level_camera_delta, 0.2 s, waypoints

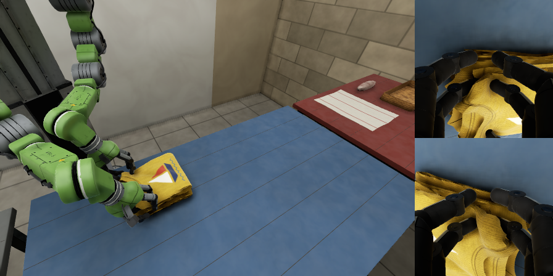R -173 551 285, 30 92 25, -71 40 -58, 14, tips 18 -15 146, 18 15 146, -18 16 146, -18 -15 146. L -284 553 421, 36 93 8, 72 -33 60, 14, tips 18 15 147, 18 -15 146, -18 -15 146, -18 15 146. Base. Camera 612, 2 67 74, 100 -2 0

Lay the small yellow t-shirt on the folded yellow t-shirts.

R496501496499500501513t500493500i500506500m500506501r500490501 L495501496499500501513t500506500i500493500m500493500r500506500 B500500500
